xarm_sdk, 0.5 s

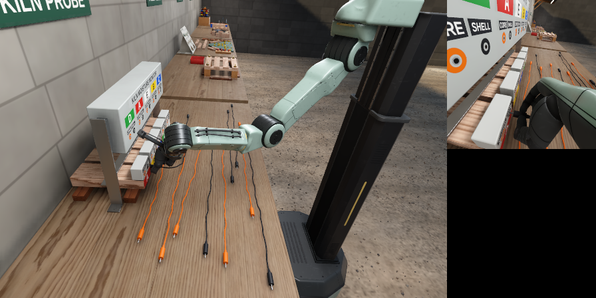R 751 221 71, 47 1 -88, -13 -99 -8, 0, tips 21 42 129, 24 68 131, 8 54 76, -14 52 67. Base. Camera 535 939 622, -3 -85 -53, -100 0 6
arm.set_servo_cartesian([750.9, 220.8, 71.0, -174.9, -27.4, -9.7])
arm.set_gripper_position(1)
arm.move_thumb(20.7, 41.6, 128.7)
arm.move_index(24.4, 67.5, 131.0)
arm.move_middle(8.1, 54.2, 75.7)
arm.move_ring(-14.1, 51.9, 67.4)
base.move(0.0, 0.0, 0.0)

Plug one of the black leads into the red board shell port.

arm.set_servo_cartesian([753.0, 220.9, 71.8, -174.9, -27.3, -9.7])
arm.set_gripper_position(0)
arm.move_thumb(25.2, 63.0, 116.7)
arm.move_index(29.1, 47.5, 118.3)
arm.move_middle(8.1, 54.3, 75.7)
arm.move_ring(-14.1, 51.6, 68.1)
